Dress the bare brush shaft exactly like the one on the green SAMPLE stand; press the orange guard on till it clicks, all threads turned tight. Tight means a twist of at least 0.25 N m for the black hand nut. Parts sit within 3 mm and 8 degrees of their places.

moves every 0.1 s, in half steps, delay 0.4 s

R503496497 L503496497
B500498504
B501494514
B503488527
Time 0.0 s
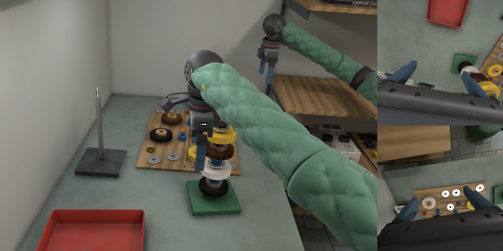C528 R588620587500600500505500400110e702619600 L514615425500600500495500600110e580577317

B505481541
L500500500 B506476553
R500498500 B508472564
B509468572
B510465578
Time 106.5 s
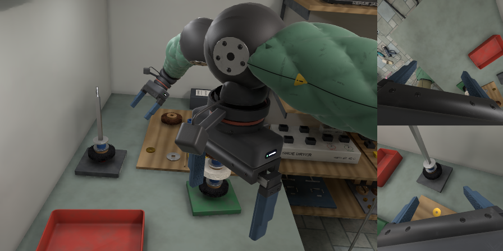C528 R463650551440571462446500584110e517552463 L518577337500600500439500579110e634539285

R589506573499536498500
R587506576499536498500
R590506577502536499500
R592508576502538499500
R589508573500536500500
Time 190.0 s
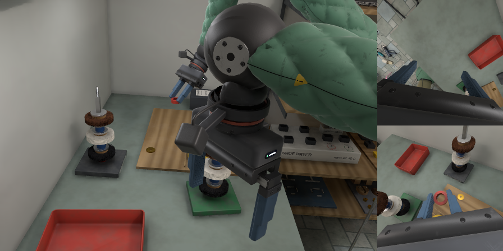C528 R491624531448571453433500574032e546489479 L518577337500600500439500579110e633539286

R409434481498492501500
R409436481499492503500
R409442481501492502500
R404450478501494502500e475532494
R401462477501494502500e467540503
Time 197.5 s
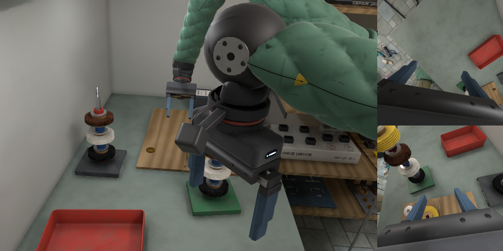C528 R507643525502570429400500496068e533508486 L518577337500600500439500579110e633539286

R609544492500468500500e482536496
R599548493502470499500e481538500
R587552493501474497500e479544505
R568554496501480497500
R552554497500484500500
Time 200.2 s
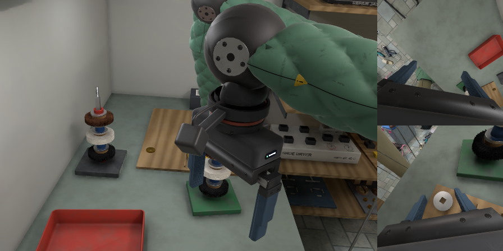C528 R554683521538570439415500447068e522533495 L518577337500600500439500579110e633539286

R502504499
hold
hold
R503496501500500500460
R503496501500500500460
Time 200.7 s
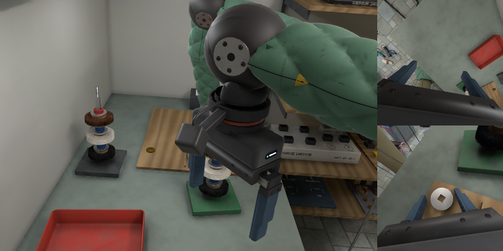C528 R554688521537571440415500447068e522537497 L518577337500600500439500579110e633539285

R502496499500500500460
R502496499500500500490
R502494499500500500490
R503484501500500500490
R504468501
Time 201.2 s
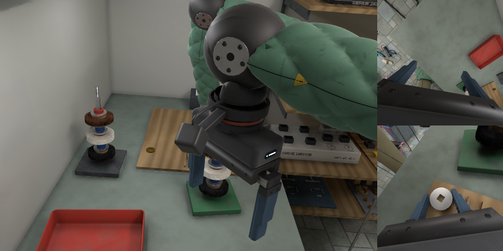C528 R554688521537571440415500447054e522537497 L518577337500600500439500579110e633539286

R504452499
R504442499
R502446499e509468478
R502454499e509474482
R503474501e502490489
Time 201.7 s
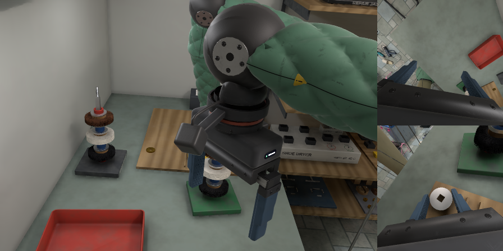C528 R554682521537571440415500447054e522533494 L518577337500600500439500579110e633539285

R503488501e497504491
hold
hold
R500472500501502502500
R496446499501506502500
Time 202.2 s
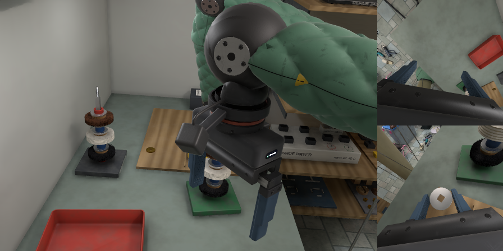C528 R554674521537571440415501447054e524526491 L518577337500600500439500579110e633539286

R480422496500512500500
R463412498499518498500e521448469
R438408498498524501500
R419416498498528501500
R406424498498530501500
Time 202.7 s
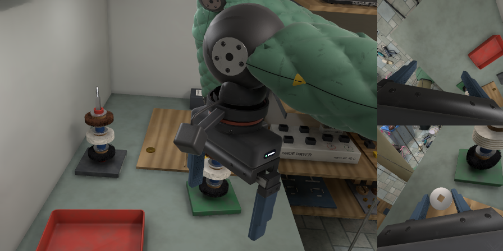C528 R553668521535571439413500450054e526522489 L518577337500600500439500579110e633539285

R399430497500532500500e518468479
R397432495500534500500e518470485
R397432495498536501500
R395430496499540503500
R396432498501540502500
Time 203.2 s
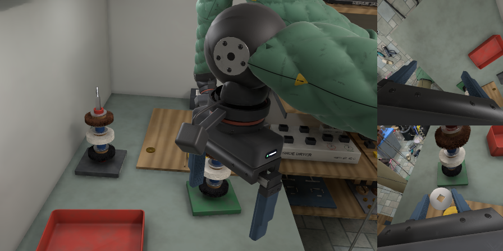C528 R531645521519571432404500474054e533506481 L518577337500600500439500579110e633539286

R398432497501540502500e512480481
R398432497500540500500e513480483
R393430497499542503500e512484479
R396432498499540503500e508490474
R398434497501540502500e505492473
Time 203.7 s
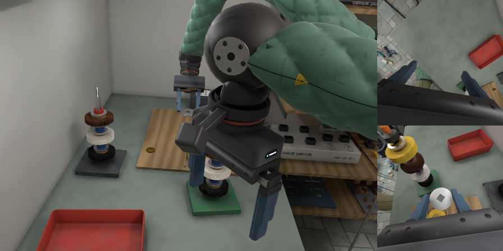C528 R504629520496571430400500506054e539498476 L518577337500600500439500579110e633539286

R396432498500540500500e505496471
R396434498500538500500e500502470
R398436497501536502500e497508472
R396440498501534502500e490514472
R391448497501532502500e485522474
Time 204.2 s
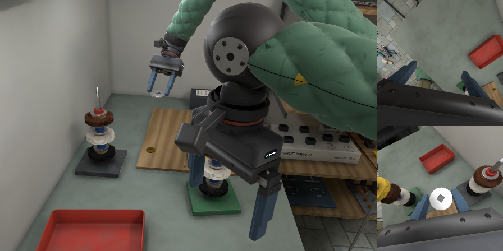C528 R476612519472571435409501541054e543492471 L518577337500600500439500579110e633539286

R389462498501530502500e476534481
R390476500501526502500e468544488
R403496500501522502500e462554494
R420516500501516502500e460558499
R447532499501510502500e461558503
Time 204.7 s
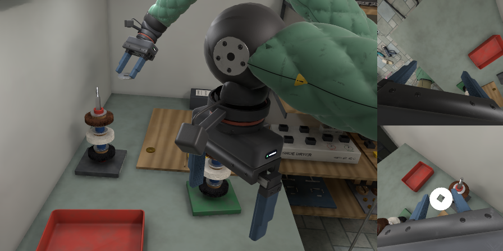C528 R448598518455571446424500565054e543493464 L518577337500600500439500579110e633539286

R470540500e464552506
R492536501e473542507
R501526502
R504512499
hold
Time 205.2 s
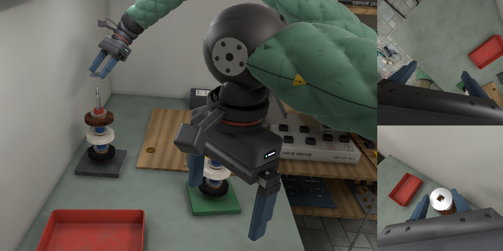C528 R429602518448571452432500573054e537501464 L518577337500600500439500579110e633539286

hold
hold
R503506501500502500500
R503514501
R504522501500502500500
